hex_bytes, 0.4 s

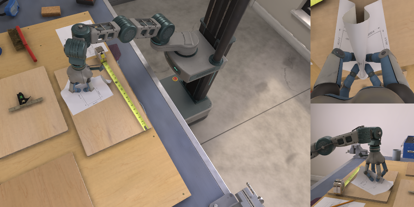R -278 951 631, -10 99 -3, -53 -8 -85, 25, tips 0 -25 154, 21 0 153, 0 20 153, -20 0 153. Camera 1037, 7 86 50, 100 -8 0

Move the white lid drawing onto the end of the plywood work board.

82E7D4673800800800D398007E882A84E80084180084B8437B4800842
